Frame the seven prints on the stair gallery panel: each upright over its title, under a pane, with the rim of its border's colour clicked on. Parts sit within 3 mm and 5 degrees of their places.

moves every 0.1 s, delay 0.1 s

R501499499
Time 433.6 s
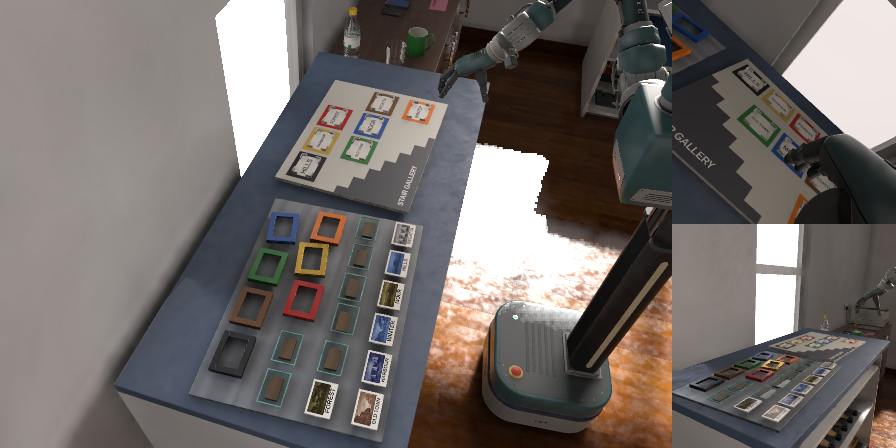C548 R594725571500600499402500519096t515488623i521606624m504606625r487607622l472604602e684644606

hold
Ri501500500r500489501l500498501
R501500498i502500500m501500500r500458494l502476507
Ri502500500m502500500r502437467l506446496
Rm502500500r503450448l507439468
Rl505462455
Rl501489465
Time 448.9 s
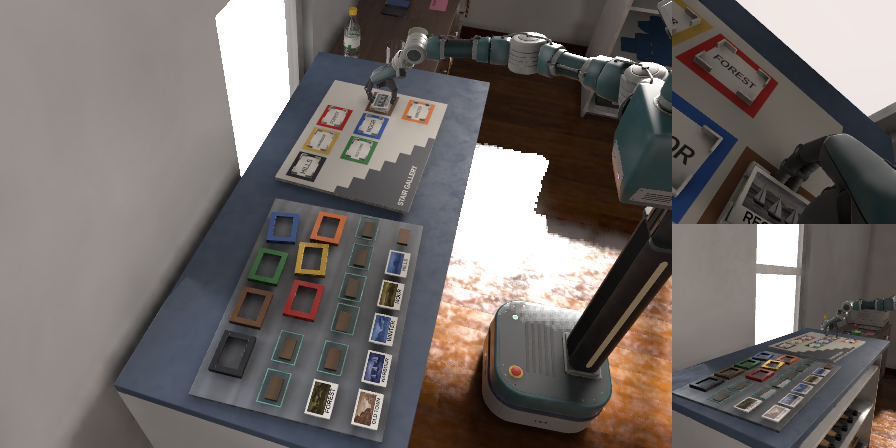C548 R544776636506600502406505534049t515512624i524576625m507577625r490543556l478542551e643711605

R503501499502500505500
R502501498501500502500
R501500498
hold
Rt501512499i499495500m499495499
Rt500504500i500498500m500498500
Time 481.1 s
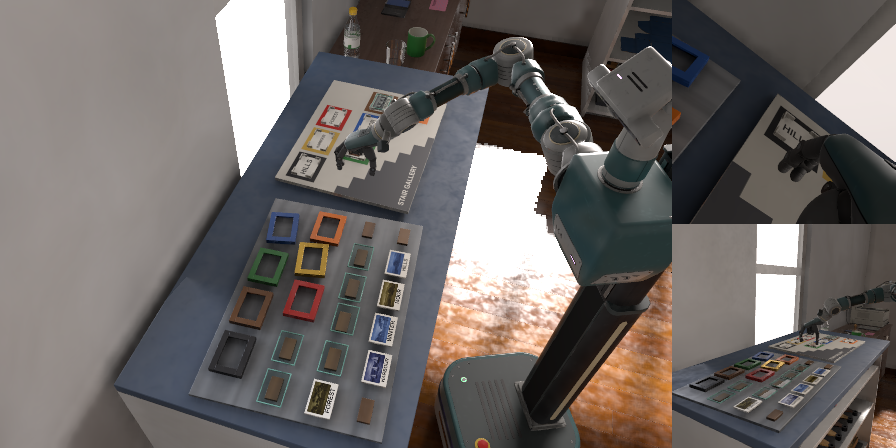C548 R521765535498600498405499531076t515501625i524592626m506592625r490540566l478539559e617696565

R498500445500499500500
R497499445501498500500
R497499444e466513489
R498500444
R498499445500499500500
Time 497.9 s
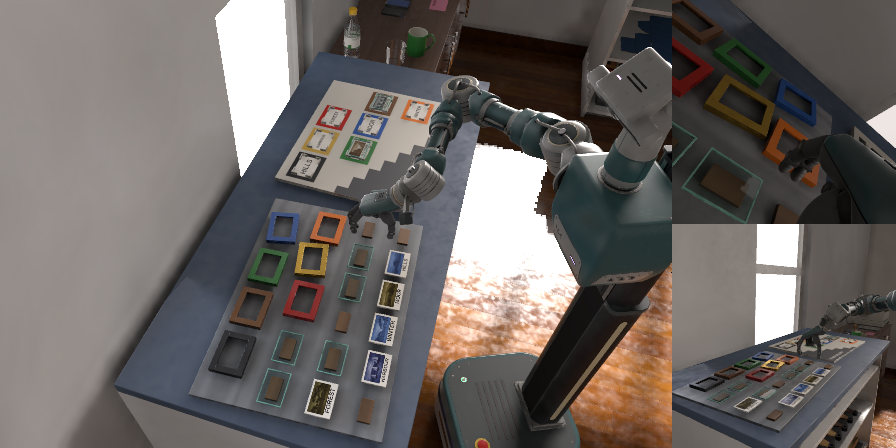C548 R531765476500600500404500527075t515502624i524592625m506592625r490540566l479539560e583716548

R505499444e461519458
R505500444500499500500e464519455
R505500444e467516452
R505500444500499500500e470513449
R505500443500499500500e474511447
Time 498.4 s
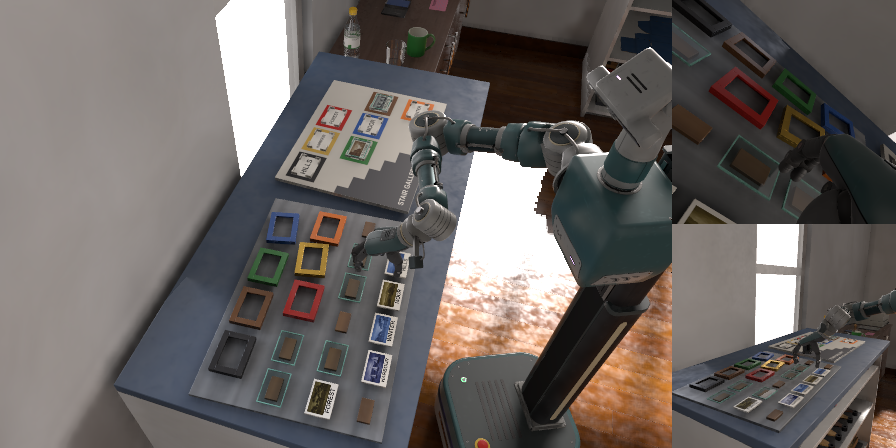C548 R533765446500600500403500525075t515502624i524592625m506592625r490540566l479539560e564725522

R505501444500499500500
R505502447500499500500
R505507456500499500500
R504511467
R502513482
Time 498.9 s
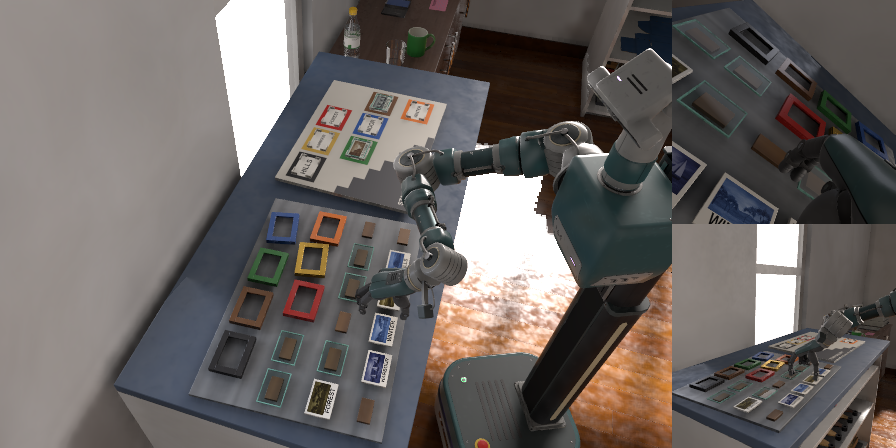C548 R534768421500600501403500523075t515502624i524592625m506592625r490540566l479539560e556730497

R501511494e501503497
R501507499e500500502
R501502500
hold
hold
R501504499t500504500i500497500m500497500
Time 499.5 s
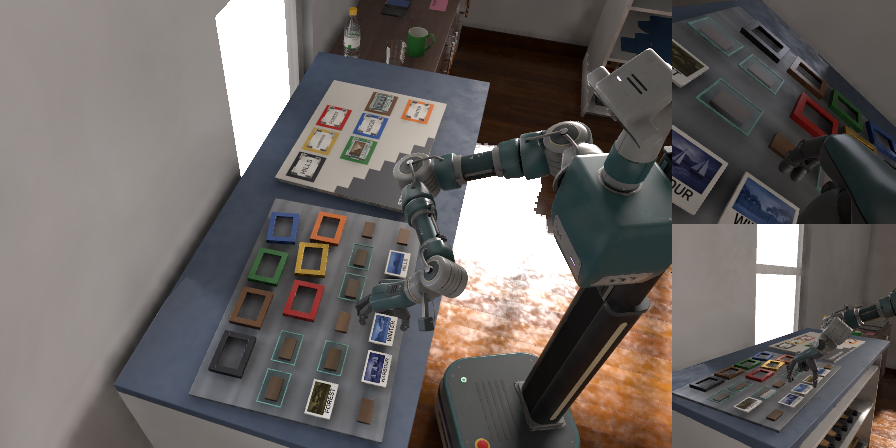C548 R534771420500600500403500524075t515502624i524592625m506592625r490540566l479539560e556731496

R501508499t500506500i500494500m500495500
R502511499t500506500m500495500
R502510499t500505500i500494500m500495500
R501508499t500505500i500494500m500495500
R501505500t500505500i500495500m500495500
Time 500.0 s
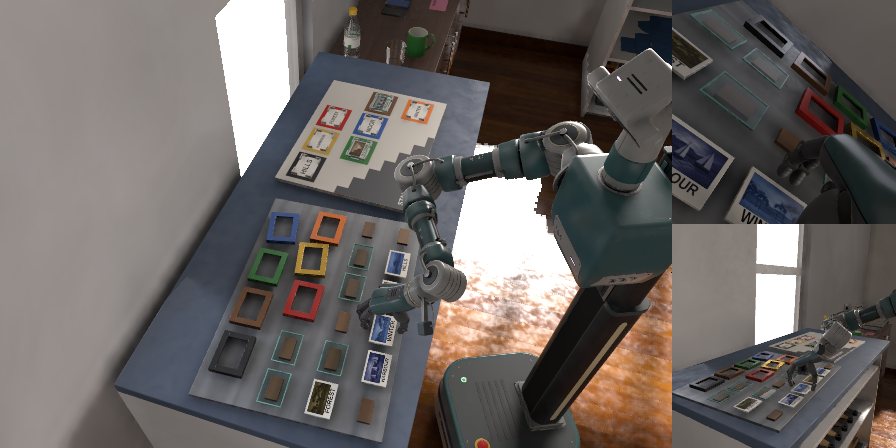C548 R535775419500600500403500523061t515509624i524585625m506585625r490540566l479539560e557733496

Rt500505500i500495500m500495500
R501500499t500504500i500495500m500496500
Rt500504500i500495500m500496500
Rt500499500i500501500m500496500
Rt500504500i500499500m500499500l500500499
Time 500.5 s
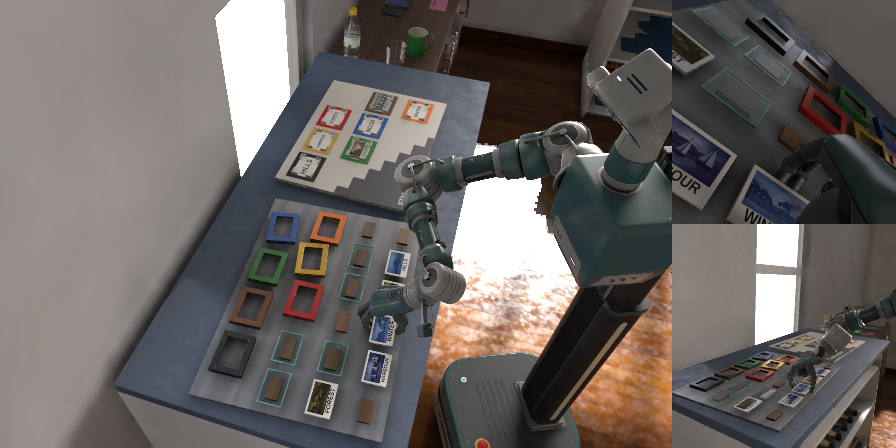C548 R535776419500600500403500523052t515512624i524579625m506579625r490540566l479539560e558734496

Rt501510500i500496500m500498500r500501498l500500498
Rt501516498i499493499m500495499r500500497l501500497
hold
Rt501515498i499491499m500492499r500500497l501501497
Rr500500497
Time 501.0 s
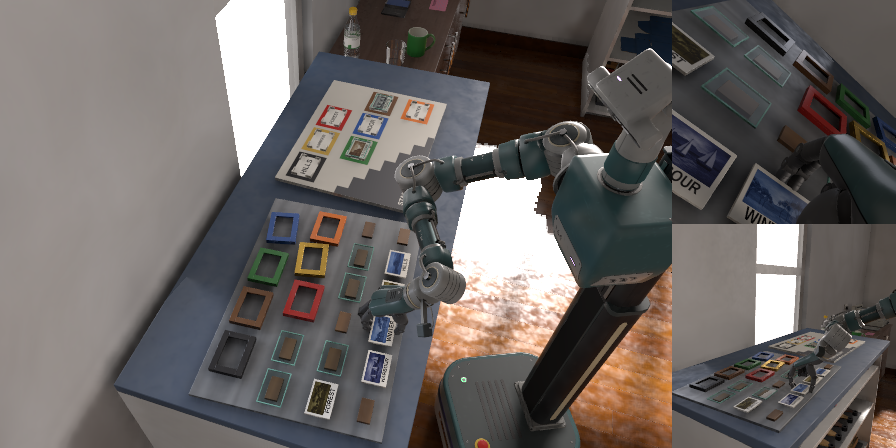C548 R535776419500600500403500523049t515515624i523579625m506579625r490540563l479539557e558734496

Rr500500497l500500498
Rr500500497l500500498
hold
R501501500m500493498r500501497l500501498
hold
hold
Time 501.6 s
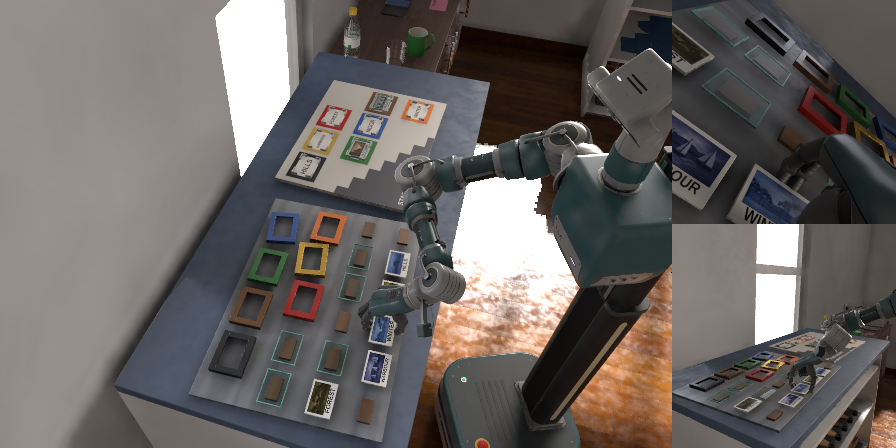C548 R534777420500600500403500523049t515514624i523578625m506579625r491541557l479540552e558734497

Rt500515498r499501499l500501499
hold
R501498499
R501493499r500501499l500501499
R502485503
R503477510
R505476523e499486523
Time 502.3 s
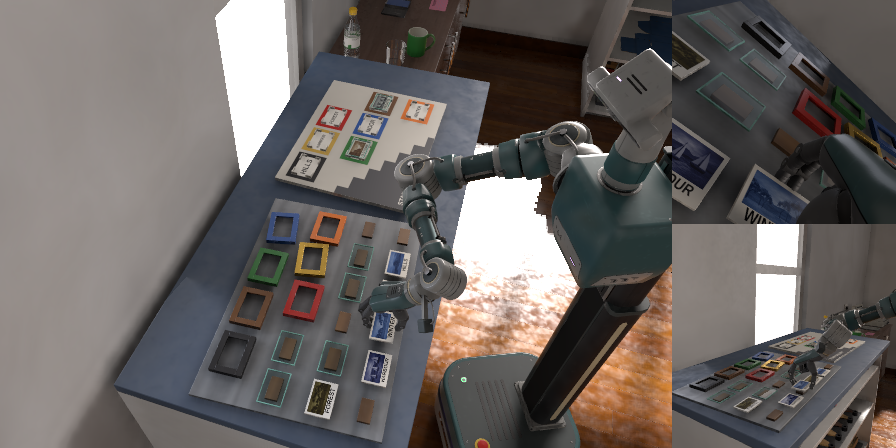C548 R535771422500600500403500523049t515514624i523578625m506579625r490542556l478542551e557732498

R507481538
R509488548
R509494552500501499500
R509498553
R510499553501501499500e528486554
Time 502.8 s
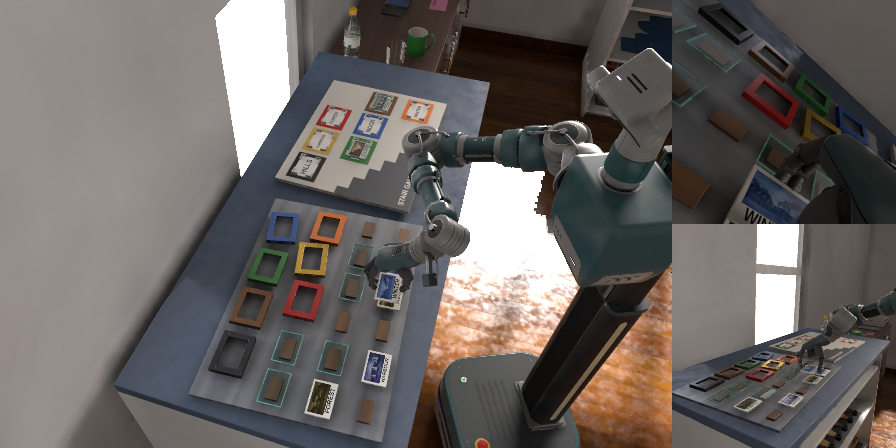C548 R539765447500600500403500524049t515514624i523578625m506579625r490542556l478542551e565727523

R510500552501501499500e532482553
R510500552e538480552
R510500553501501499500e544478551
R510499553e549474547
R509499553500501499500
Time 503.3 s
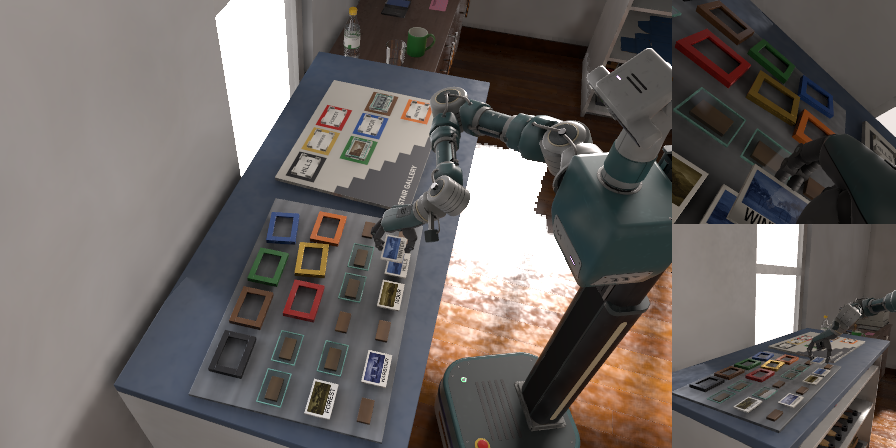C548 R544765476502600501403501526049t515514624i523578625m506579625r490542556l478542551e587715550

R510500553500501499500
R510500553
R510499552500501499500
R510499553
R510499553501501500500
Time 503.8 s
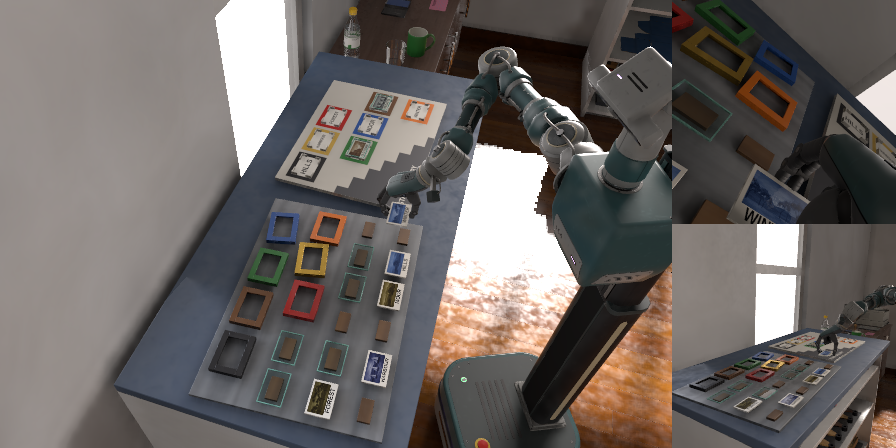C548 R549765505504600501404503527049t515514624i523578625m506579625r490542556l478542551e617696565

R511499553501501500500
R511499553500501500500e549469499
R511499553500501499500e543472496
R511499552
R511500552
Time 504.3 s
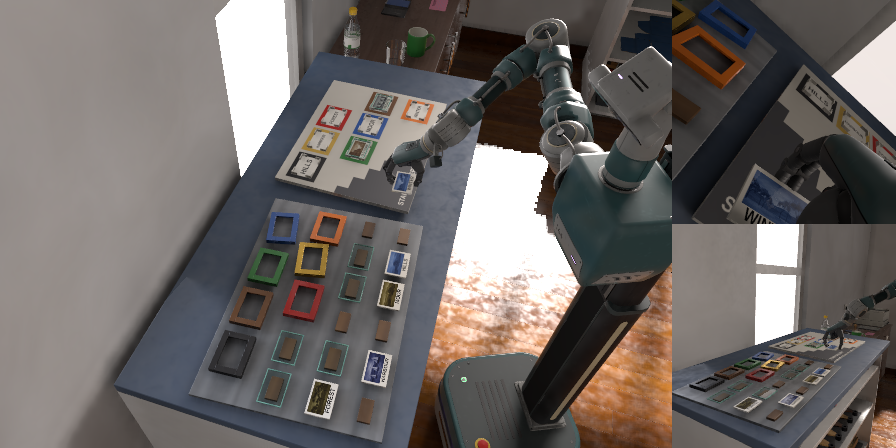C548 R555765534505600501404504528049t515514624i523578625m506579625r490542556l478542551e641679564

R511500553500501500500
R511499553
R511499552501502499500
R511499551
R511500551e498482494
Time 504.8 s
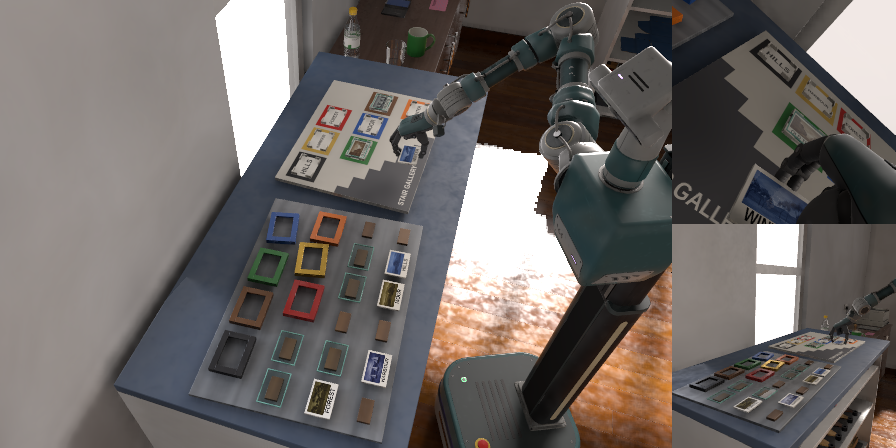C548 R561765563506600501405505530049t515514624i523578625m506579625r490542556l478542551e649668560

R512500552e492483495
R512499552500501499500e492491498
R511498552e501508503
R511499551
R512500550
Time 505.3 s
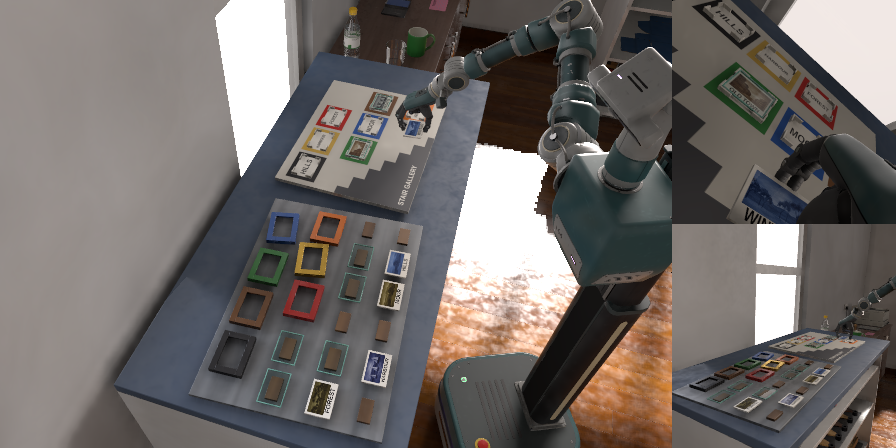C548 R567765593507600502405506532049t515514624i523578625m506579625r490542556l478542551e650667560

R512500550500500499500
R512501550501501499500
R511503549
R509507543
R507513533
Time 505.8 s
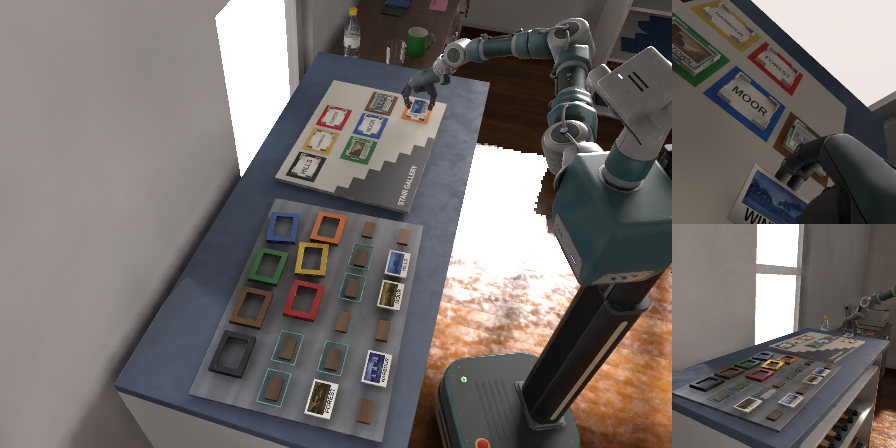C548 R574767620508600502406507533049t515514624i523578625m506579625r490542556l478542551e650683564

R504516520
R502513508
R501508500
R501503498
hold
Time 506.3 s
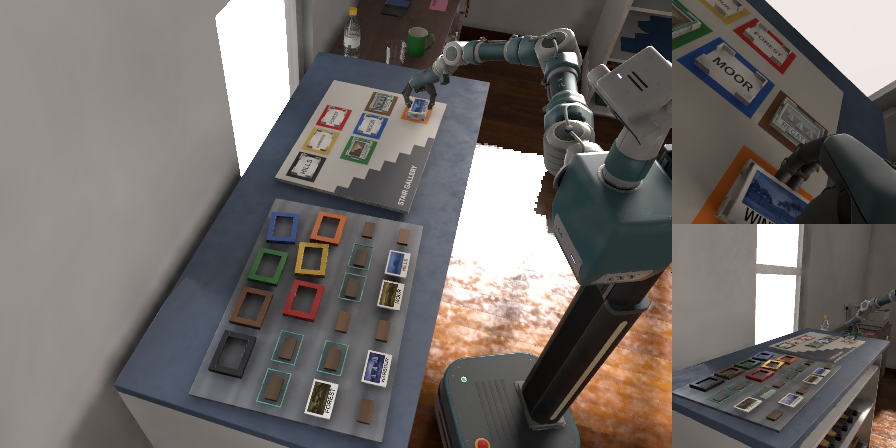C548 R575773626508600502406507533049t515514624i523578625m506579625r490542556l478542551e646688565

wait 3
R499499498
R499498497
hold
hold
Rt502515498i500492499m499493498r500501500
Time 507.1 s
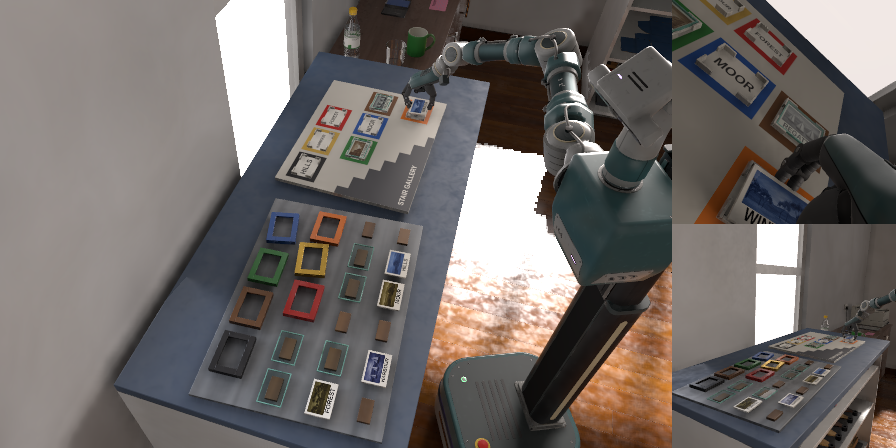C548 R575773626508600502406507533049t515514624i523578625m506579625r490542556l478542551e646688565

hold
R500499499500501500500
R499499501
R499501501500501500500
R499504500
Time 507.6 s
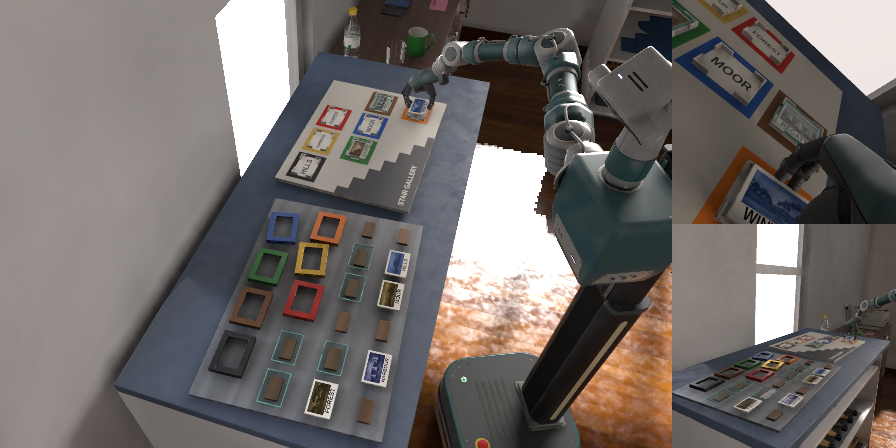C548 R574773626508600502406507534049t516514624i524578625m506579625r490543556l478542551e646688565

R500505499
R500504498
R500502497
R499500496
R499500496499500500500
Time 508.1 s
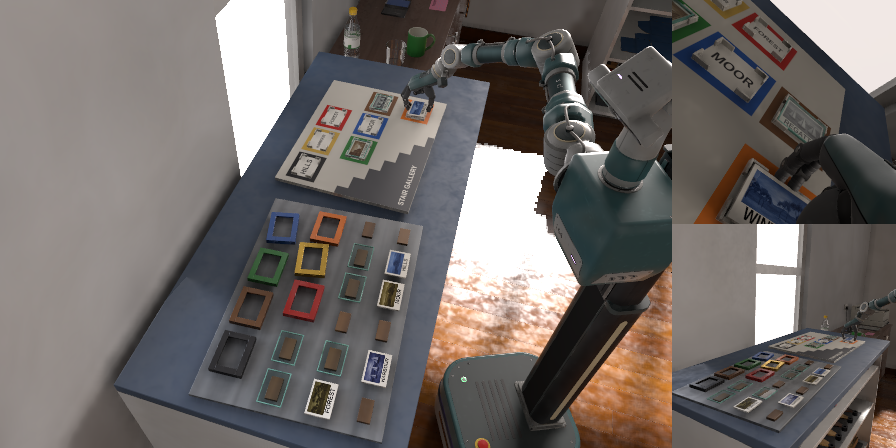C548 R574775626508600502406507534049t516514624i524578625m506579625r490543556l478542551e645689565

R500500498497500501500t500515498m500493499
R499500499497500501500
R498499499498500501500
R499500499499500503500
R501501499501500506500
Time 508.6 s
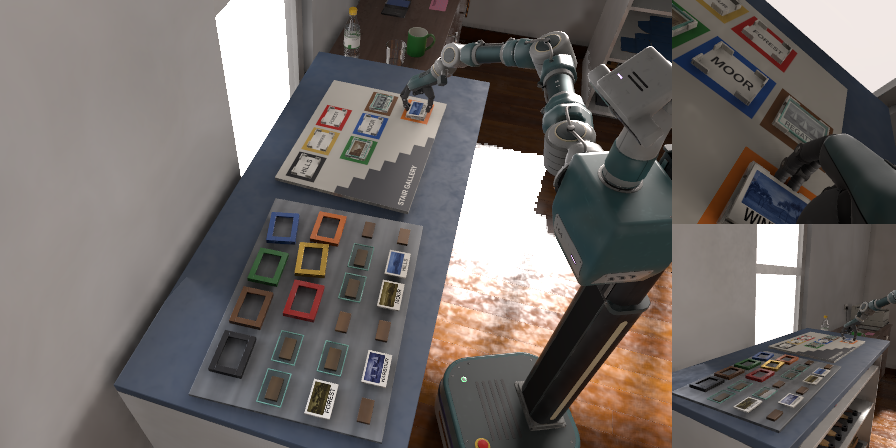C548 R574776626506600498406506534049t515514624i524578625m506578625r490543556l478542551e644691565

R501501499502500507500
hold
R500500498
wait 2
Rt500508499i500496499m500497499
Rt501500500i500499500m500499500
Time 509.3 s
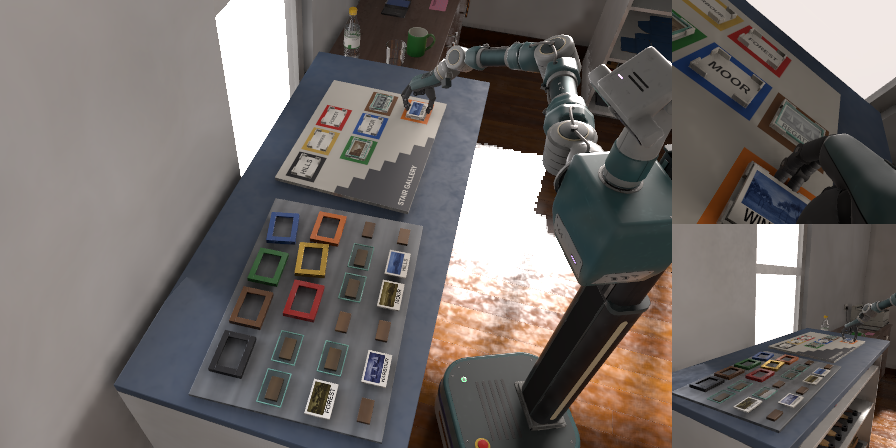C548 R574776626500600500406500534051t515512624i524578625m506579625r490543556l478542551e647693565

Rt500499500i500501500m500501500
Rt500499500i500502500m500502500
R500498498t500498500i500503500m500503500
R500497498t500498500i500503500m500503500
R500493498t500492500i500508500m500508500r500498503l501498502
R500488497t500490500i500511500m500511500r500497504l500499503
R499481490t500492500r500498507l501498506
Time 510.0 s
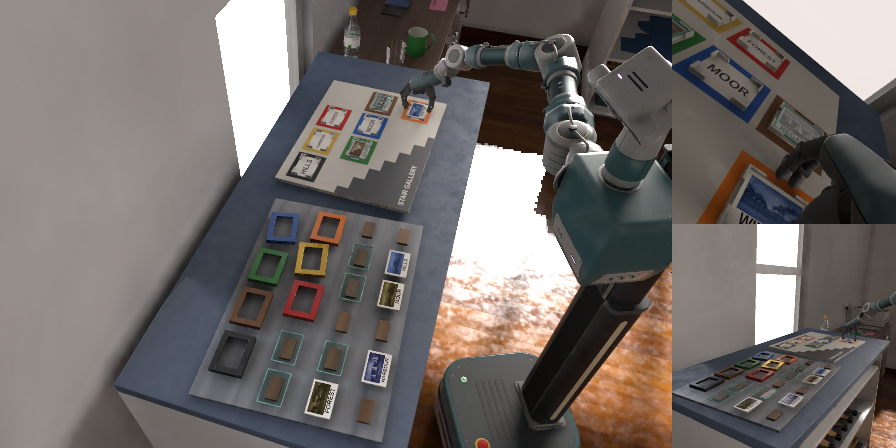C548 R573774626499600500406500534068t515505624i524588625m506588625r490541559l478541553e648691565

R496477481l500499504
R491479468t500499500r500500504
R486485456501499500500l500500502
R484492449r500500502
R483497448500499500500l500500502e492471496
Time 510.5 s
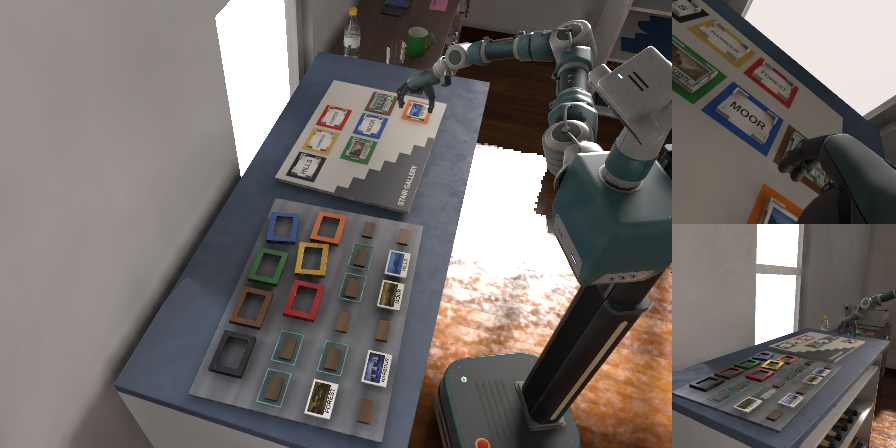C548 R568765608499600501406499533076t515501624i524592625m506592625r490540565l478540558e653678562

R483499449e483469496
R484500450e479469495
R487500457500499500500e478476496
R490500465e479481496
R491501469l501499501e486489497
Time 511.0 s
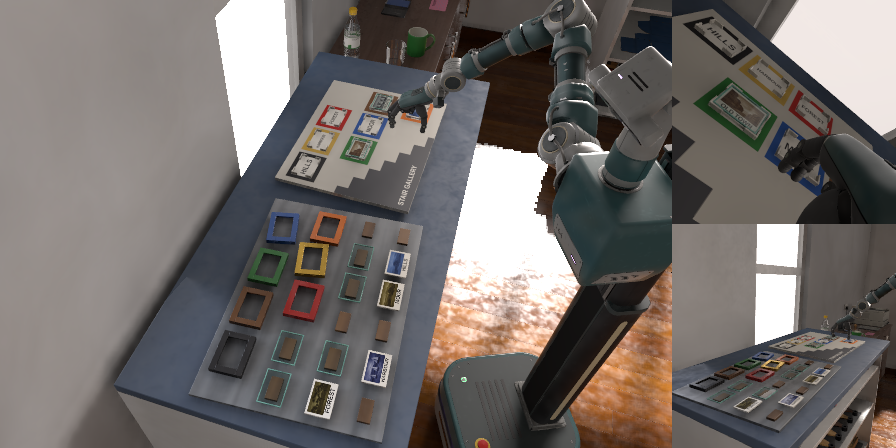C548 R560765585499600501405499531076t515501624i524592625m506592625r490540566l478540559e642661559

R490501463e504510503
R486501454500500501500e515525508
R484500449500499501500e509528509
R484500448e501525509
R484500448500499500500
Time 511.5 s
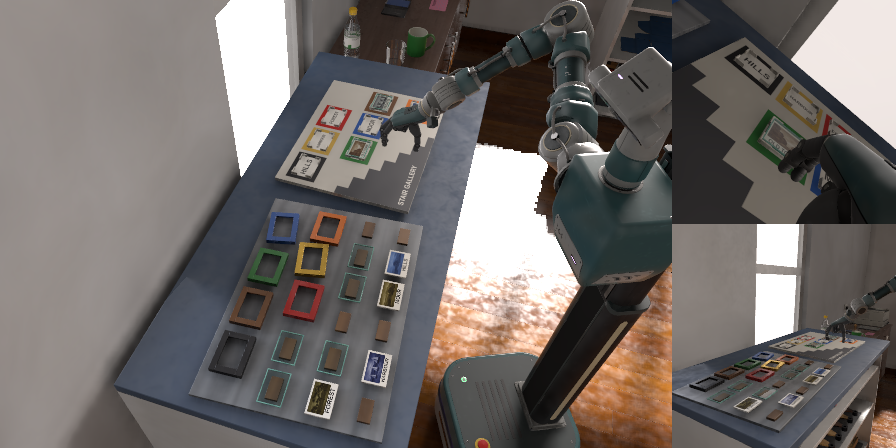C548 R552765561498600500405498530076t515501624i524592625m506592625r490540566l479539560e645671562

R484500448500498500500
R484500447
R484500447500499500500
R484500448
R484500448500499500500
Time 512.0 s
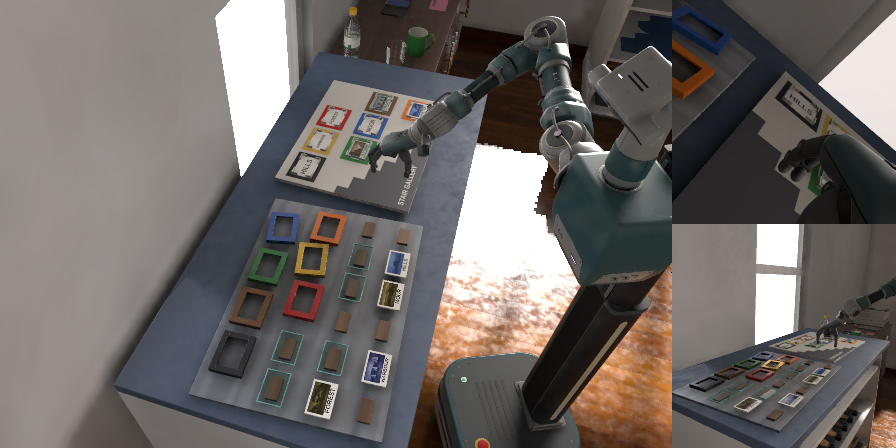C548 R543765533498600500404498528076t515501624i524592625m506592625r490540566l479539560e633683566

R484500447500498500500
R484500447
R484500448500499501500
R485500448
R485499448501498500500
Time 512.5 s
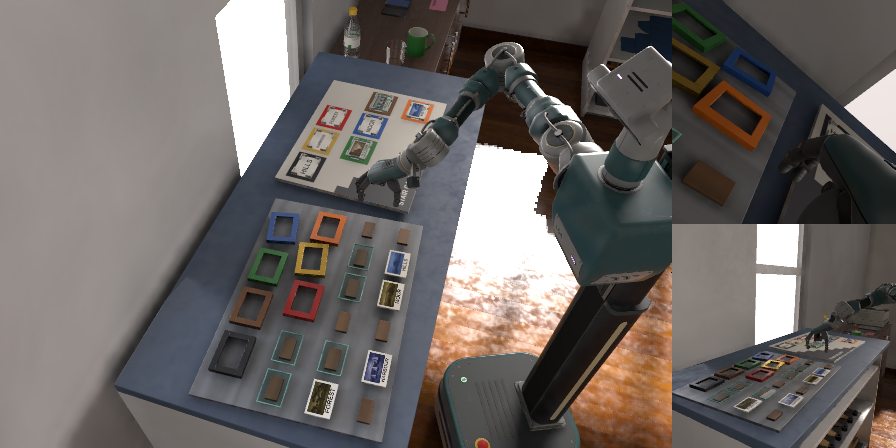C548 R534765505497600500404497526076t515501624i524592625m506592625r490540566l479539560e610702563

R485499448
R485500448500499500500e453528474
R485502449500499501500e455524470
R487506454
R490511464500499500500
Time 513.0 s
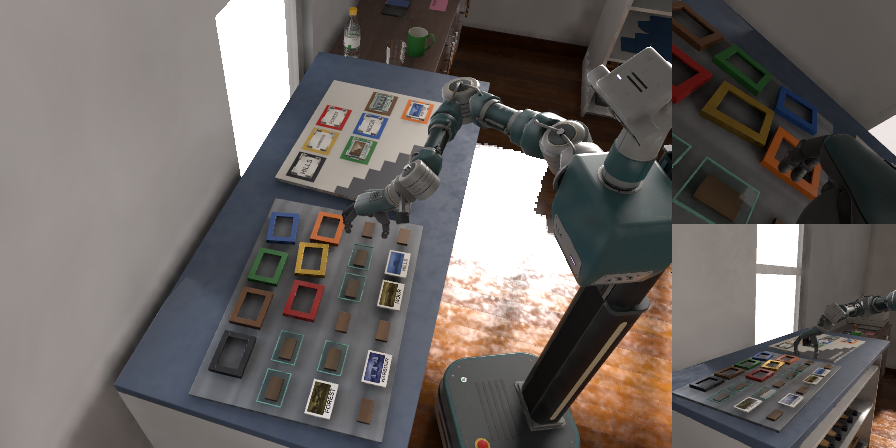C548 R525766478497600501403497524076t515501624i524592625m506592625r490540566l479539560e585717548

R494513477
R499513490
R501509497
hold
hold
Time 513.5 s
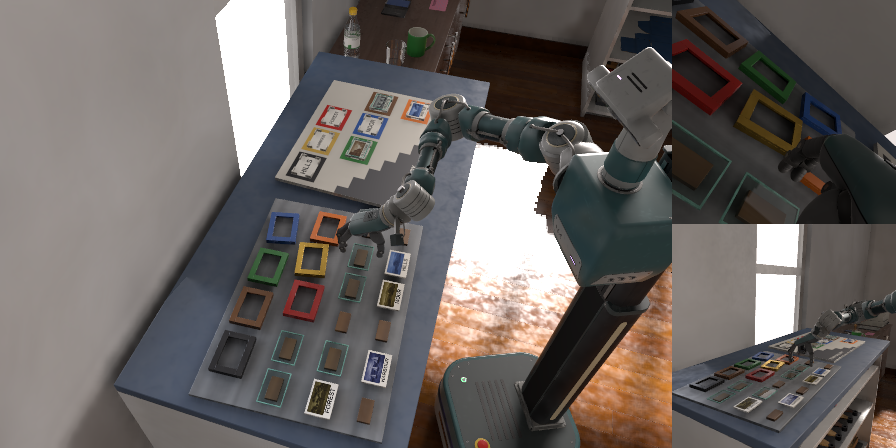C548 R523772473497600501403497523076t515501624i524592625m506592625r490540566l479539560e581722543

hold
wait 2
R501499501
hold
R502500500
hold
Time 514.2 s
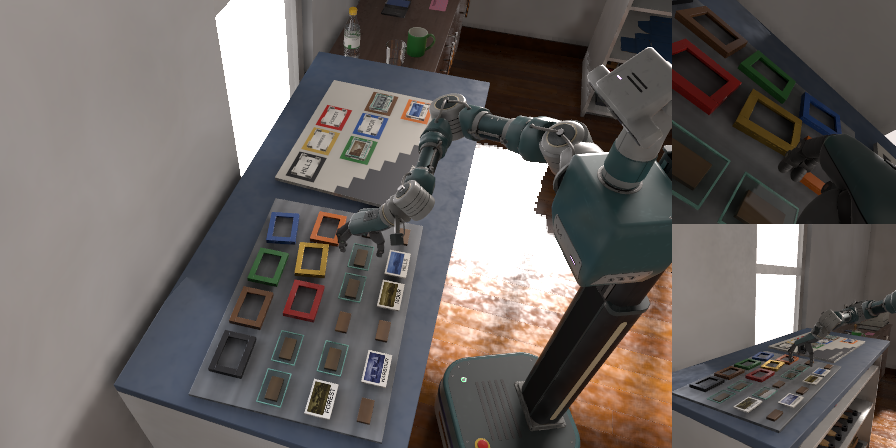C548 R523772473497600500403497523076t515501624i524592625m506592625r490540566l479539560e581722544

hold
R500503499t500503500i500496500m500497500
R500508499t500505500i500494500m500495500
R501510499i500494500m500495500
R501510499t500505500i500494500m500495500
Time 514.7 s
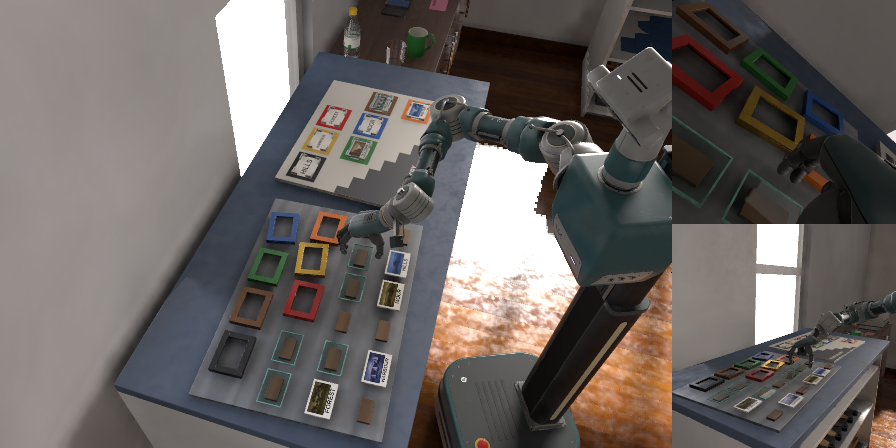C548 R523775473497600501403497523067t515505624i524586625m506588625r490540566l479539560e582723544

R501507499t500504500i500494500m500495500
R501505499t500504500i500494500m500495500
Rt500504500i500495500m500495500
Rt500504500i500495500m500495500
Rt500505500i500495500m500495500
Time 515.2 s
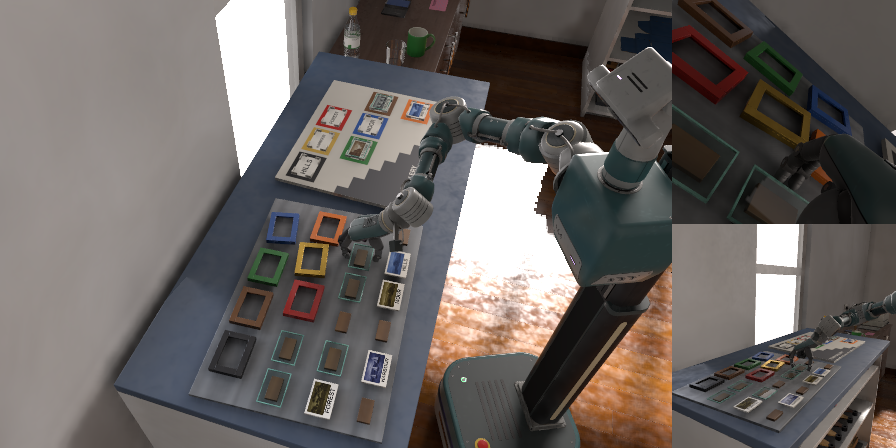C548 R523777473497600500403497523054t515510624i524578625m506580625r490540566l479539560e582724543

Rt500504500i500495500m500495500
Rt500499500i499501500m500495500
Rt500503500i499499500m501500500
Rt501510499i499496499m500498499r500500499l500501498
Rt501516499i500493499m500496499r500500497l500500497
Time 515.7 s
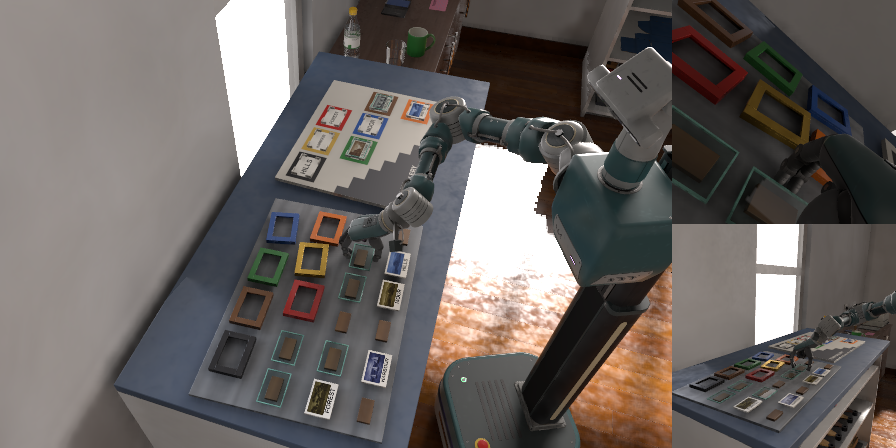C548 R523777473497600500403497523051t515511624i524577625m506578625r490540566l479539559e582724543

Rt501516498i500492499m500494498l501500497
Ri499491499m500492498r500500497l501500497
R501499499r500500497
R501495499l500500498
R501489500t501516498m500493499r500500497l500500498
